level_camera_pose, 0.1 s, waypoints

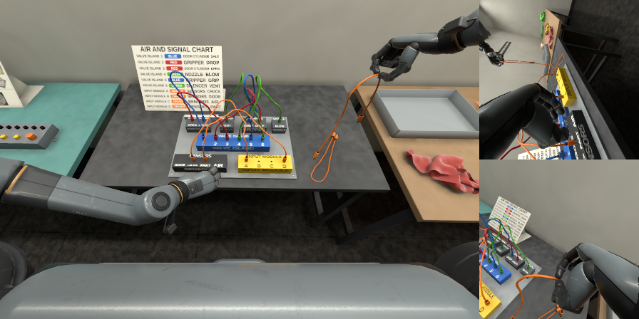R 386 319 485, -31 95 -5, -18 -1 98, 0, tips 18 35 108, 24 50 109, 6 45 64, -14 42 56. L -118 576 291, -12 73 67, -97 6 -23, 24, tips 17 -26 123, 25 -67 125, 6 -68 124, -14 -68 121. Base. Head 0 57. Camera 714, 0 84 54, 100 0 0
R596580371469595495482499598000t500500500i500500500m500500500r500500500 L471644323488573567403506477024t500500500i500500500m500500500r500500500 B500500500 E500500

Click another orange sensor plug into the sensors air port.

R596574371468595496485500599000t501508497i500495497 L470644323488573567403506477024t500499500
